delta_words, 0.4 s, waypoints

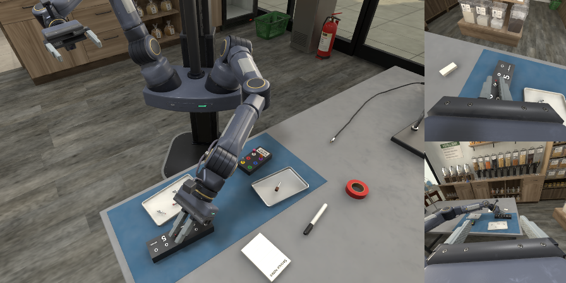R -412 323 773, 66 22 -72, -74 2 -67, 110. L -122 653 350, -55 62 -56, -71 1 70, 15. Camera 701, -3 68 73, 100 4 0

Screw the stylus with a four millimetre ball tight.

R right 0 L left 3 away 1 ccw 26
